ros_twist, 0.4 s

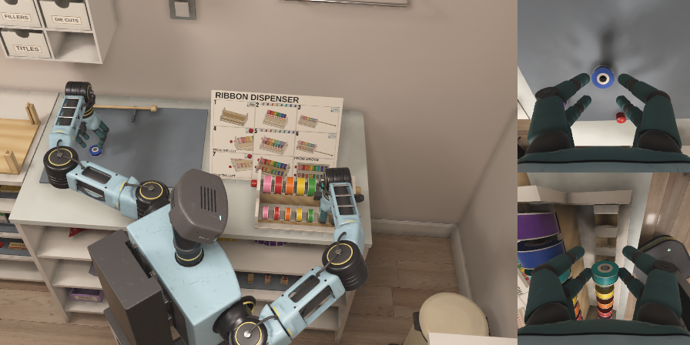R 551 43 78, 13 16 -98, -62 -76 -21, 50, tips 19 -33 131, 19 33 131, -19 28 132, -19 -24 132. L 89 727 69, 0 0 -100, 77 -64 0, 37, tips 18 27 131, 19 -27 131, -19 -27 131, -19 27 131. Base. Camera -261 -671 1544, 38 51 -77, 81 -58 2

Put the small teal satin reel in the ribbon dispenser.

right_twist: {linear: {x: 0.002, y: 0.002, z: -0.022}, angular: {x: 0.00, y: 0.00, z: 0.00}}
right_gripper: {position: 0.050}
right_thumb: {thumb_x: 0.000, thumb_y: 0.000, thumb_z: 0.000}
right_index: {index_x: 0.000, index_y: 0.000, index_z: 0.000}
right_middle: {middle_x: 0.000, middle_y: 0.000, middle_z: 0.000}
right_ring: {ring_x: 0.000, ring_y: 0.000, ring_z: 0.000}
left_twist: {linear: {x: -0.001, y: 0.002, z: -0.037}, angular: {x: 0.00, y: 0.00, z: 0.00}}
left_gripper: {position: 0.037}
left_thumb: {thumb_x: 0.000, thumb_y: 0.000, thumb_z: 0.000}
left_index: {index_x: 0.000, index_y: 0.000, index_z: 0.000}
left_middle: {middle_x: 0.000, middle_y: 0.000, middle_z: 0.000}
left_ring: {ring_x: 0.000, ring_y: 0.000, ring_z: 0.000}
cmd_vel: {linear: {x: 0.000, y: 0.000}, angular: {z: 0.000}}
